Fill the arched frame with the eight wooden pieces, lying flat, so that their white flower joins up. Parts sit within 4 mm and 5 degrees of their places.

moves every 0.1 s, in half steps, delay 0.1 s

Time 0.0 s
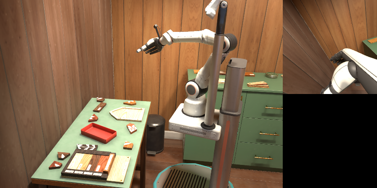C524 R500620736417552519528509596136t521485675i530648677m506649678r482650673l460647646e618580616

hold
R500504500
R500516500e500518500
R500534500e500536500
R500548500e500544500
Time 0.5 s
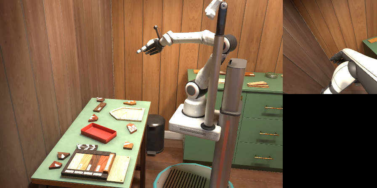C524 R500624735417552519528509596136t521485675i530648677m506649678r482650673l460647646e618584616

R500554500e498542501
R501548502e498540501
R501542502e500540500
R500538500e500540500
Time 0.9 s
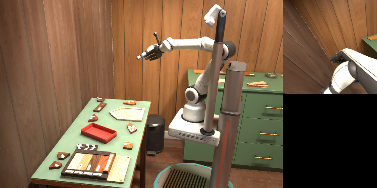C524 R500634736417552519528510596136t521485675i530648677m506649678r482650673l460647646e618591616

R500536500e500540500
R500536500e500540500
R500530500e500540500
Re500530500
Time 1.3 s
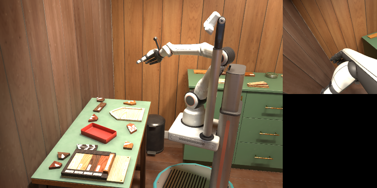C524 R500643735417552519528509596136t521485675i530648677m506649678r482650673l460647646e618602616

R500502500
hold
hold
hold
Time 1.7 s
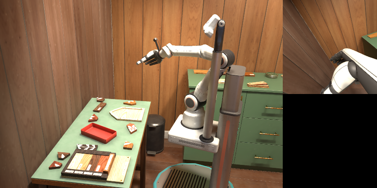C524 R500643735417552519528509596136t521485675i530648677m506649678r482650673l460647646e618603616

hold
Ri499500500m500495500
Ri496500500m500466495r500478502l501493503
Ri494500500m501428470r500439488l503462509
Ri493500499m502428443r503413448l509419487
Rm503456440r504436425l509419447
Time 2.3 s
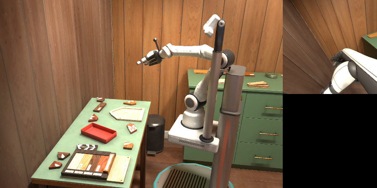C524 R500643735417552519528509596114t521484675i525648677m506590660r482602668l462620654e618603616

Rm502484465r502473443l505454435
Rm501496488r501497477l501491459
Rm500498493l501501487
R498500501t500501500i499500500r501501494l501501493
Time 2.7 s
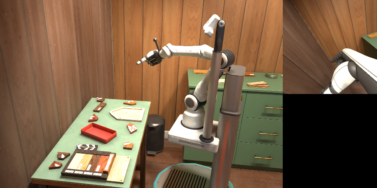C524 R500643735417552519528510596097t521484675i522643678m509562611r485556600l469554591e618603616

R487506502498498497500t500507501i500495500r500501494
R471514504495498494500t500512501i500490500
R449524505493496490500t500515501i500489500
R430534506489496485500t500513500i500489499
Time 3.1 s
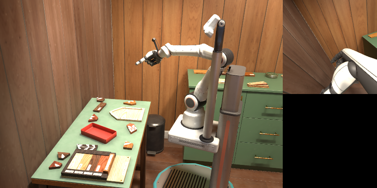C524 R495645736419555517527511596083t522494676i521634678m508562606r486557594l470555584e614600622

R411544503489496481500t500513500i500489500
R397554498489494478500t500513500i500489500
R388564492492494479500t500513500i500487500
R386568489494496477500t500511500i500489500
